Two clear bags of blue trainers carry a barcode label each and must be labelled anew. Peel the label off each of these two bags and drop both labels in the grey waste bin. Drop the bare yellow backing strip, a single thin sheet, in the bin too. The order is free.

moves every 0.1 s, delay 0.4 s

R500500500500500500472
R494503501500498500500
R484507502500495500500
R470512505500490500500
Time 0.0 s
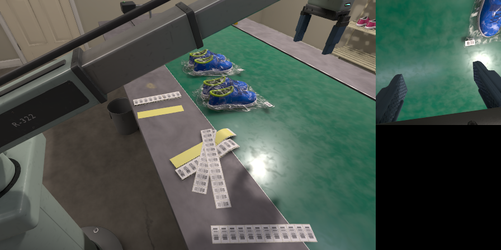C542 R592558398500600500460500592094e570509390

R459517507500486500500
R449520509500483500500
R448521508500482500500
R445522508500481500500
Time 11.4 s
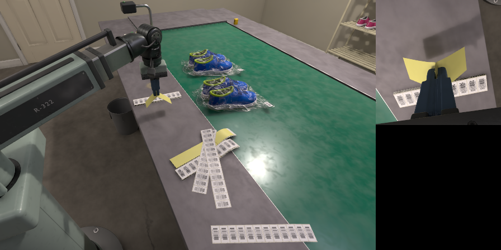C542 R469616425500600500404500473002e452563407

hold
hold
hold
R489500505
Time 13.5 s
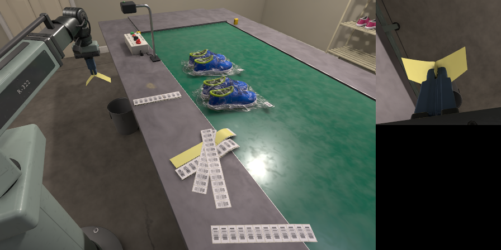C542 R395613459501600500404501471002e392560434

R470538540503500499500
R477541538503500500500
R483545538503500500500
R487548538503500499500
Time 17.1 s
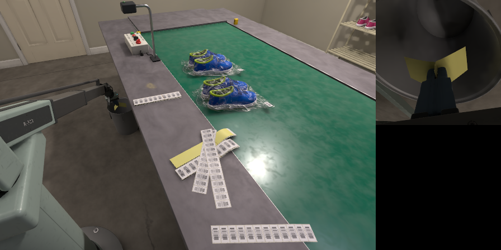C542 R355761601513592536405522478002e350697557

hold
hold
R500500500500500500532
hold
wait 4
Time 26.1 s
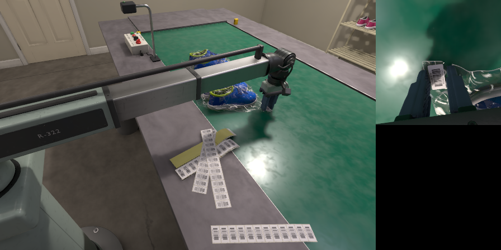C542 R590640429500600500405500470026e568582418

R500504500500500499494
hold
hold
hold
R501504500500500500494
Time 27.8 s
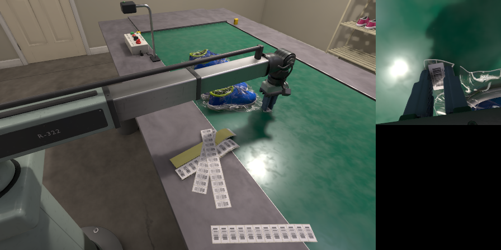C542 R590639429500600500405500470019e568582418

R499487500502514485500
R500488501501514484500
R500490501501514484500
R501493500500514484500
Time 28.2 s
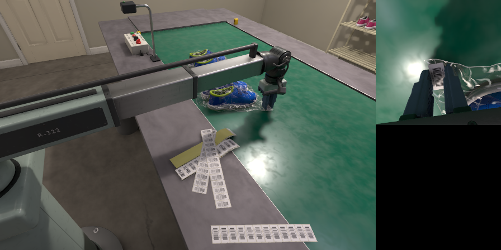C542 R590637429509600502403510479019e562580417

R501495499499513484500
R500496500498513484500
R500496500498513484500
R500496500497513484500
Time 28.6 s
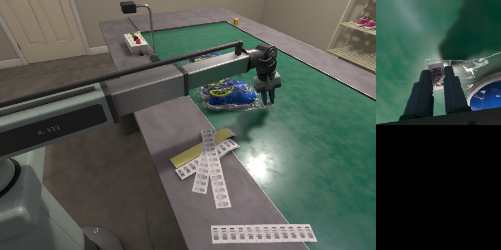C542 R590632429531595500405531499019e550578418

R500496500496512484500
R500497500496511484500
R500498500495508484500
R501498500494505484500
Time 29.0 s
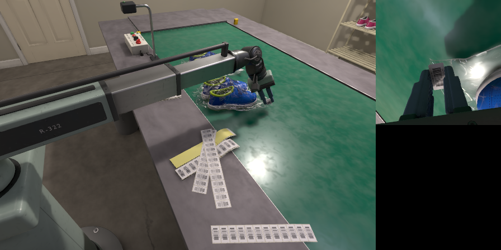C542 R590630429553584489418554517019e539581422

R501497500495503485500
R501497500495501486500
R500496499496500488500
R500495500496500489500
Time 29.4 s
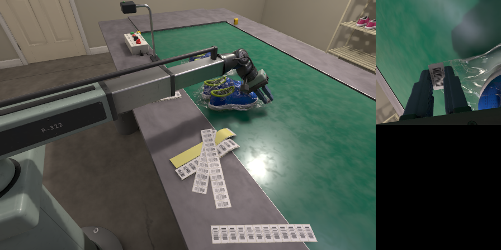C542 R590629429567571477433570523019e531587429

R500494500496500489500
R499494501496500488500
R498494501496500487500
R498495501496500487500
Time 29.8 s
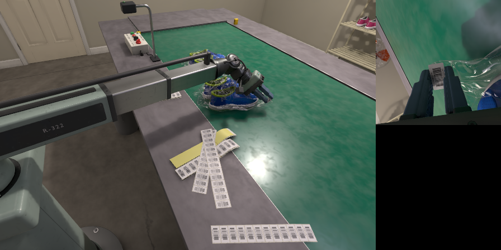C542 R590627429578556471448583519019e525594431

R498494500496501486500
R498493501496501485500
R497493501496500484500
R497493501496500484500
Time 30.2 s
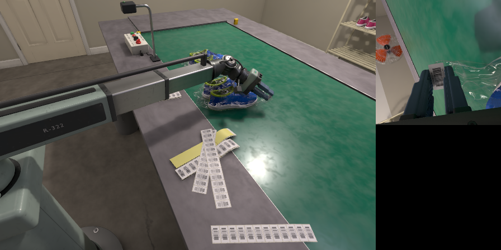C542 R590623429583546469456589515019e522595433

R496493500495500483500
R496494500495501483500
R496498500
hold
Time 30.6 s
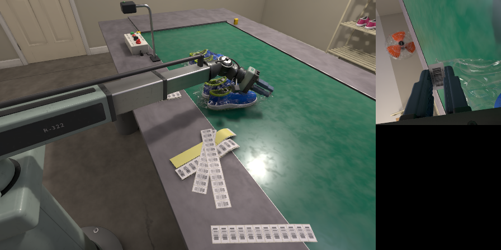C542 R589618430588534467468594511019e519597434

R498504501499501492500
hold
hold
R492489502499499501500
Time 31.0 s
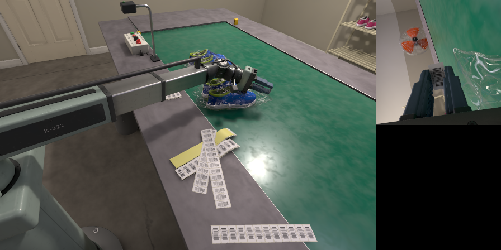C542 R588615430591523467477597507019e516599434

R483472504500496509500
R468458506500492518500
R455459509501490525500
R436472513501490526500
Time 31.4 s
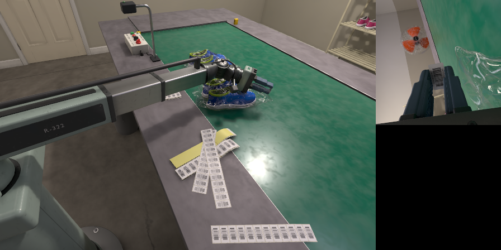C542 R588615430591524467477597506019e516600434

R421490516500490524500
R413502517500491522500
R409506516500492521500
R410507516501492521500
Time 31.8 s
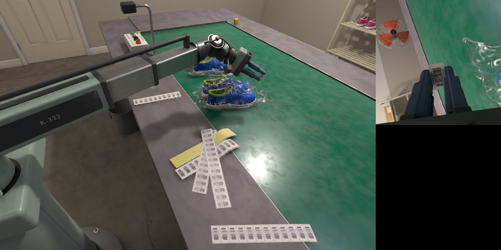C542 R573599433585547477452588503019e507577431

R410508516501492521500
R408507516501492521500
R408507516500493521500
R410506515500493520500
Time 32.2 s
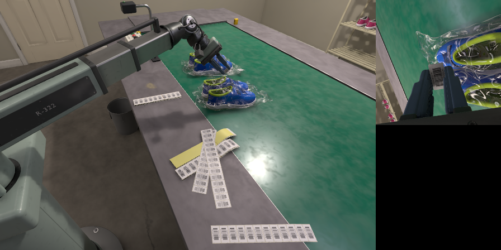C542 R537600440570571487428570496019e483563430

R408506516500492521500
R408506516501492521500
R410505516500493521500
R407505516500493520500
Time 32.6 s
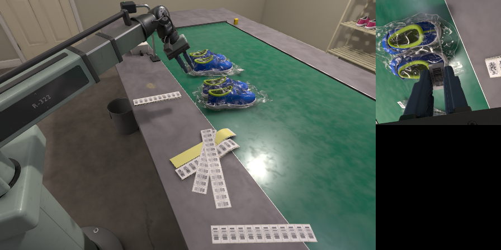C542 R500602447548588494412547487019e460557431

R409505515500494518500
R408506515501495515500
R410506515500496512500
R410507516500497508500
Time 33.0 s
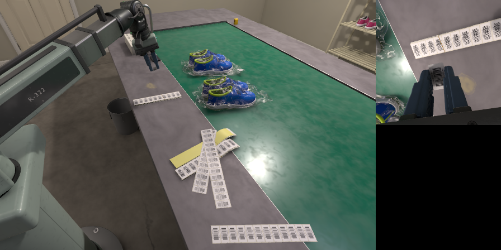C542 R467604453525597498405524478019e440554433

R412509516500499505500
R413512518
R417517521
R423528528502501501500
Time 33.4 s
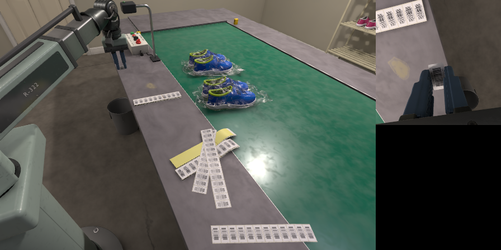C542 R425606460503600500405503470019e418554436

R433540535503501500500
R446553544503501500500
R458561549504501499500
R473566552505501499500
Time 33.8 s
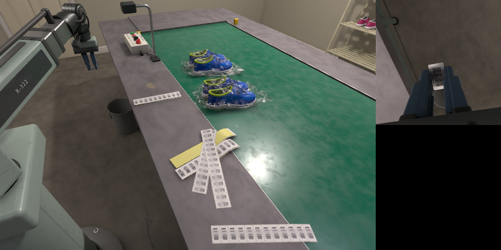C542 R390612467501600500405501469019e389558442

R481570553505501498500
R487570553505501499500
R488572554505501499500
R490571553505501498500
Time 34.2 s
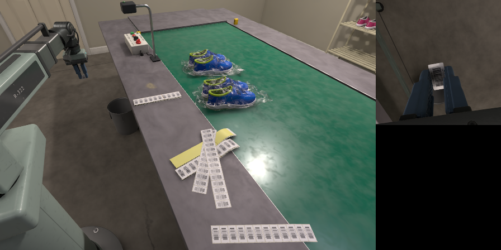C542 R369634485502600505405503470019e370575455

R490572553505500498500
R490571553505500498500
R489571553505500499500
R490568553505501498500
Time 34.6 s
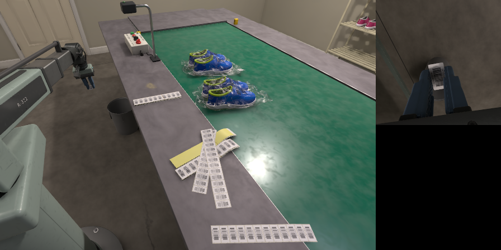C542 R363663507504599511404507471019e363600473

R491567555505501498500
R493565560506501498500
R495560562506500498500
R497556566506500498500
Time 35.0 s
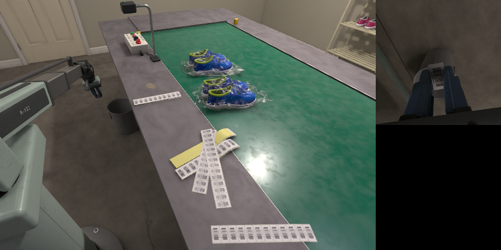C542 R360689526506598517405511472019e358627492

R499552570507501498500
R502547573507501498500
R504544575507501497500
R504549570507501498500
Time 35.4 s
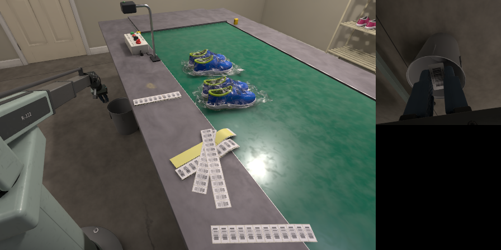C542 R357719554510596525405516474019e353653513

R504556563506500498500
R503552543503500499500
R502545527
R501525512
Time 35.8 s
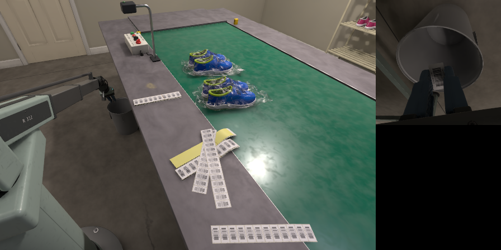C542 R358740584514593534405522477019e352674538

hold
hold
hold
hold
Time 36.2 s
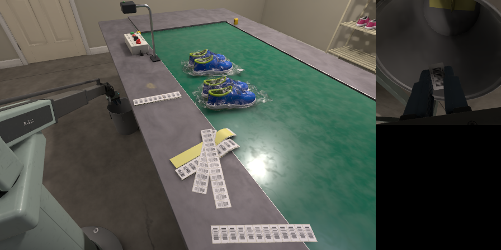C542 R359760601515592538405524479019e352695556

hold
R500500499
hold
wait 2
R501500500500500500515
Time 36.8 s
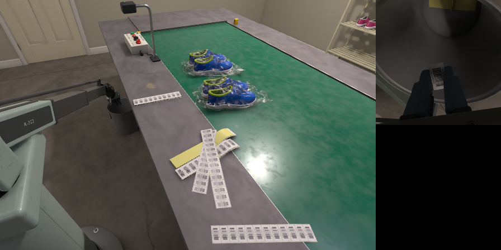C542 R359761601515591538405524479019e352697557

hold
R500500500
hold
hold
hold
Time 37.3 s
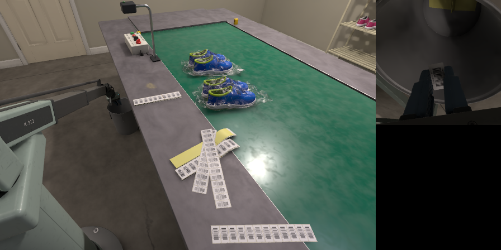C542 R359761601515592538405524479019e352697557

hold
hold
hold
R499489486499500500491
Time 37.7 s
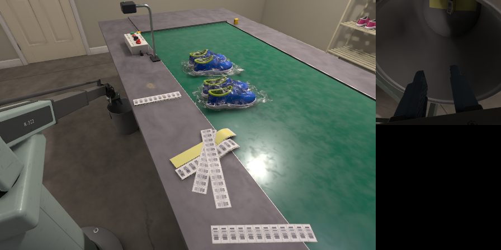C542 R359761601515592538405524479034e352697557

R498477470498500501500
R497462451496500502500
R497455441494499502500
R497449435494499502500
R497447435494499502500
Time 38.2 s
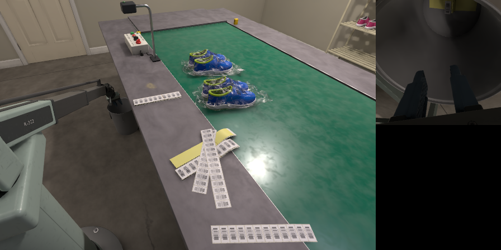C542 R359759599515592537405524478034e352696555

R498447436494500502500
R499445438494500502500
R501443440494500502500
R503442442494499502500
